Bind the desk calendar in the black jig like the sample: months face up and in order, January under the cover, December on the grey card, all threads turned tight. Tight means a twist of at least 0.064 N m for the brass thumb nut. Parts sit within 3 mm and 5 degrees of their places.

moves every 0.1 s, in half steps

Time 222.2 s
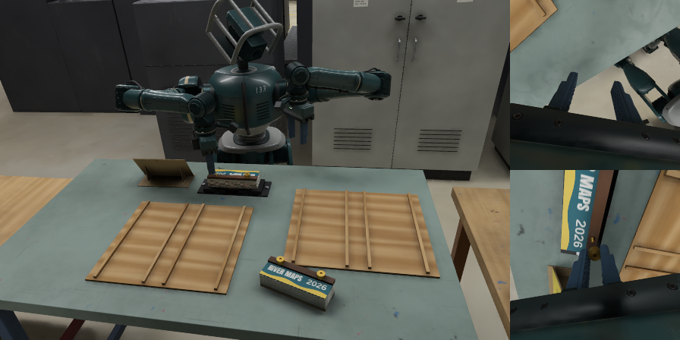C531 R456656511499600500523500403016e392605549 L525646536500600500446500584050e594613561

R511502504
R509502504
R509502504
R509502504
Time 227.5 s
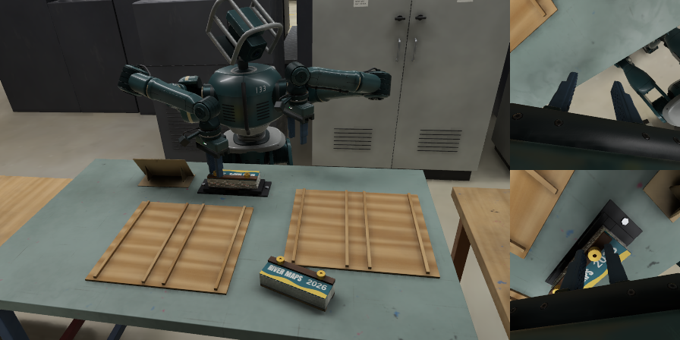C531 R459660512500600500426500568028e398592553 L525646536500600500446500584050e594613561

R500500500500390500500
R500500500500390500500
R500500500498388500500
R500500500498390500500e494518493
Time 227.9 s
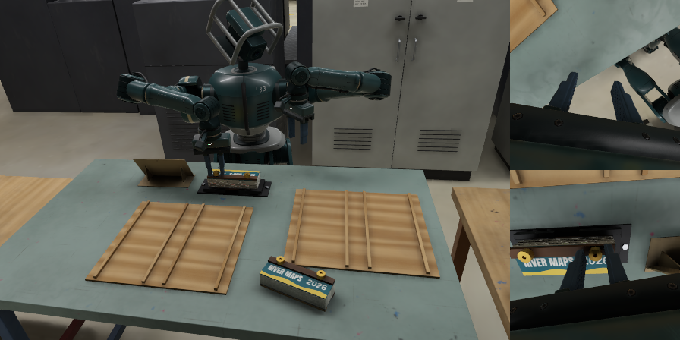C531 R459660512500600500400500490028e395598551 L525646536500600500446500584050e594613561

R500500500500390502500
R500500500500392502500
R500502500500390500500
R500502500500390500500
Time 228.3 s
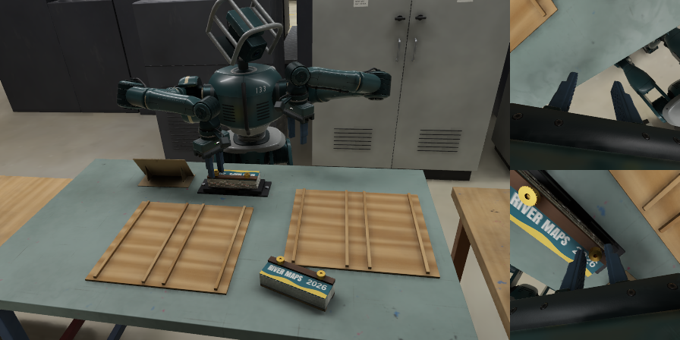C531 R459660512500600500439500420028e394603549 L525646536500600500446500584050e594613561

R500500500500390500500e497514495
R500500500500390500500
R500500500500390500500
R500500500500392500500
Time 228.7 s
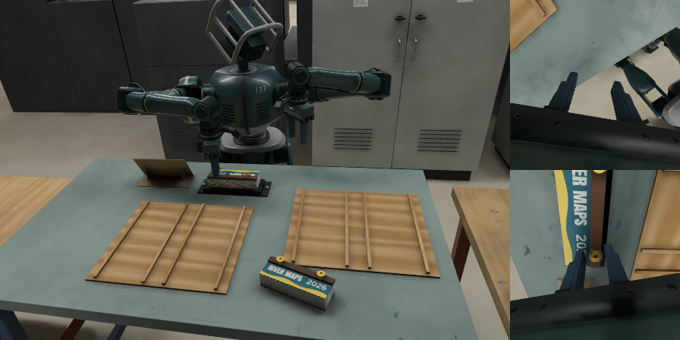C531 R459660512500600500517500402028e393606548 L525646536500600500446500584050e594613561

R500500500500390500500e497514497
R500500500500390500500
R500500500500390500500
R500500500500390500500
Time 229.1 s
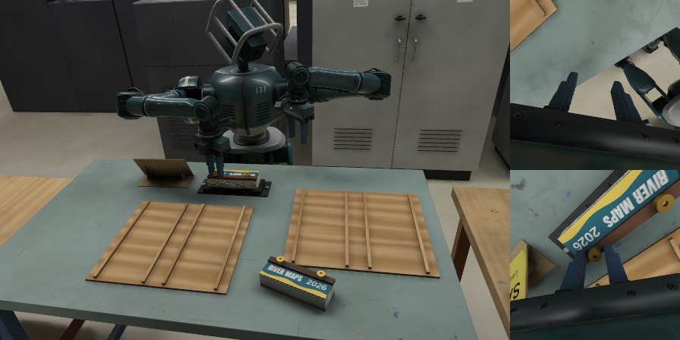C531 R459660512500600500578500438028e393610546 L525646536500600500446500584050e594613561

R500502500498392500500e499510496
R500500500498390500500
R500500500500390502500
R500502500500388502500
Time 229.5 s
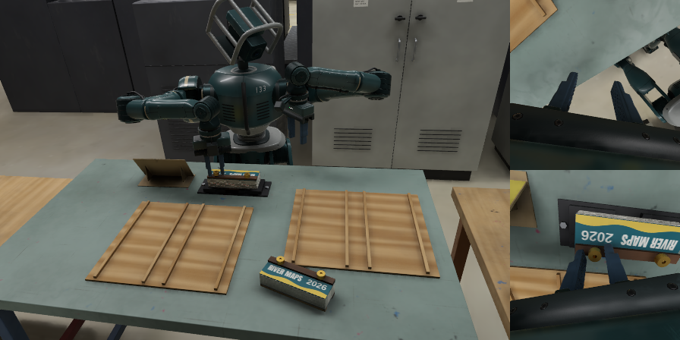C531 R459660512500600500597500526028e393613546 L525646536500600500446500584050e594613561

R500500500500396500472
R500500500500432500500
R500500500500468500500
R500500500500488500500
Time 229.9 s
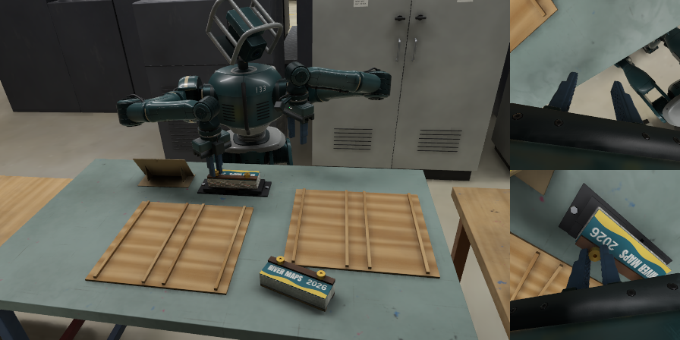C531 R459660512500600500577500564016e393615545 L525646536500600500446500584050e594613561

hold
hold
R500500500500526500500e499488504
R500500500500556500500
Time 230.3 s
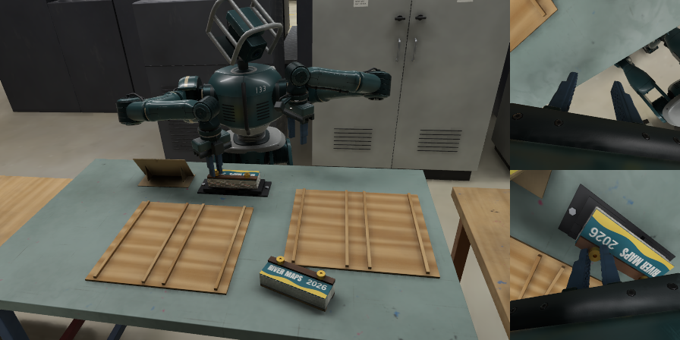C531 R459660512500600500584500554016e393614545 L525647536500600500446500584050e594613561

R500500500500582500500
R500500500500602500500
R500500500500608500500
R500500500500612500500
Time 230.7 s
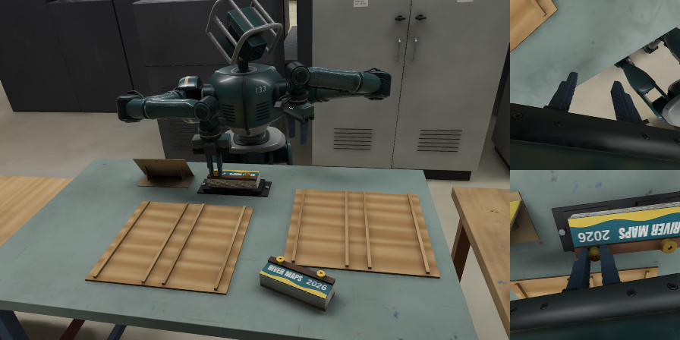C531 R459660512500600500598500482016e393612546 L525646536500600500446500584050e594613561

R500500500500610500500e501480506
R500502500500610500500
R500502500500612500500
R500502500500610500500
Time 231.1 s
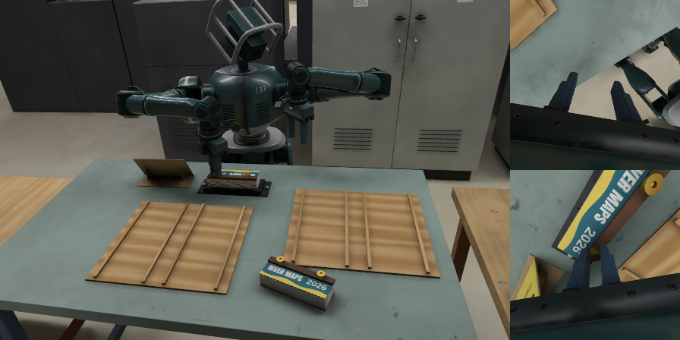C531 R459660512499600500552500415016e393609547 L525646536500600500446500584050e594613561

R500502500500610500500e501482506
R500502502500610498500
R500502502500610498500
R500502500502610500500e504480507
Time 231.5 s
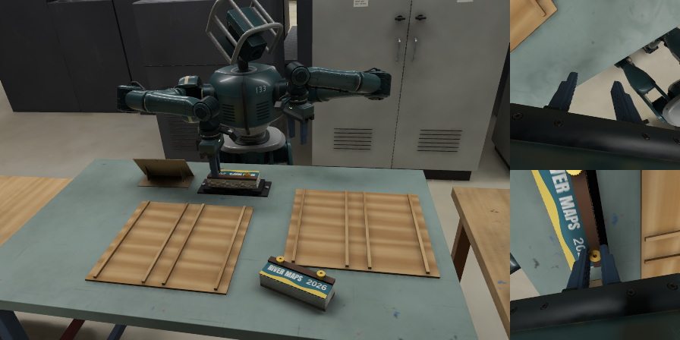C531 R459660512500600500473500404016e393605548 L525646536500600500446500584050e594613561

R500502500502610500500
R500502500500610500500
R500502502500612500500
R500502502500612500500
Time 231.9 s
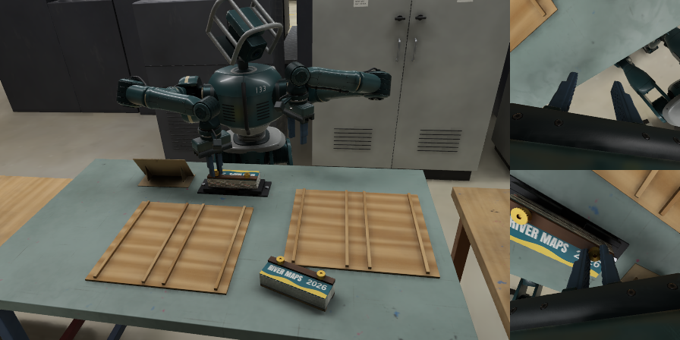C531 R459660512500600500410499456016e394601549 L525646536500600500446500584050e594613561

R500502500502610500500e508476508
R500502500502610500500
R500502502500610500500
R500502502500610500500
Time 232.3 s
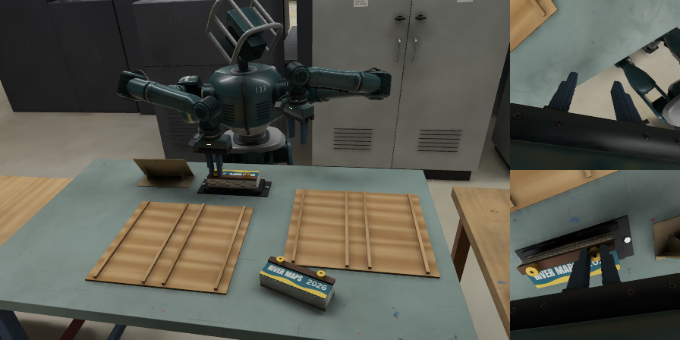C531 R459660512499600500407500536016e396596551 L525646536500600500446500584050e594613561

R500502500500610500500
R500502500502610498500e513474511
R500502500500610498500
R500502500500608500500
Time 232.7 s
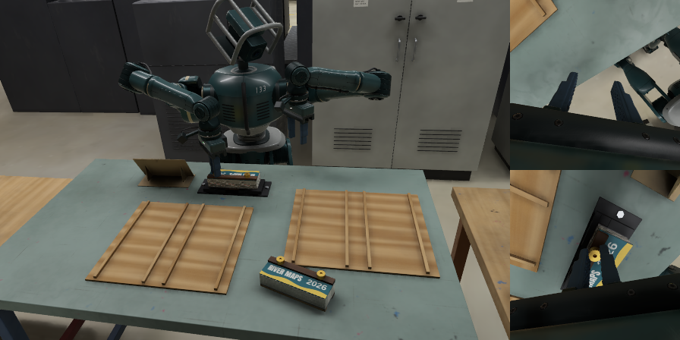C531 R459660512500600500464500593016e398591554 L525646536500600500446500584050e594613561

R500502500500590500500
R502502500502568500500
R500502500502538500500
hold
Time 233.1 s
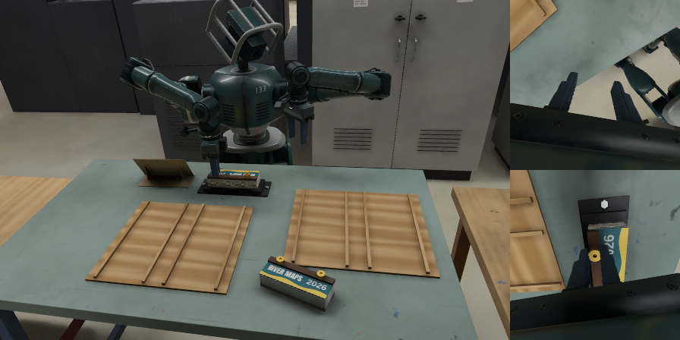C531 R459660512500600500505500600016e401588555 L525646536500600500446500584050e594613561

hold
R500502502500490500512
R500502502500476500500
R502500500500442500500
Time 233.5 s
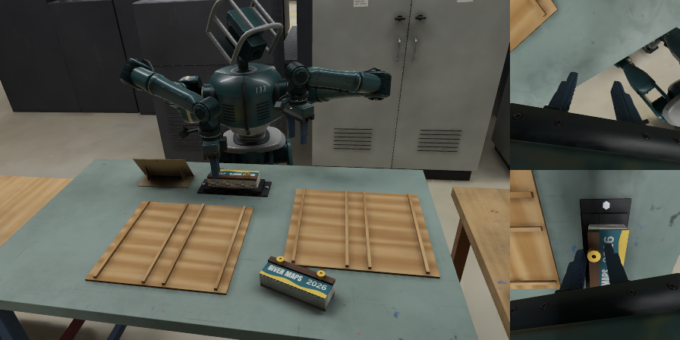C531 R459660512500600500492500600028e400588555 L525646536500600500446500584050e594613561

R502500498500410500500
R500500498498394500500
R498500500498390500500e488520492
R500500500500390500500
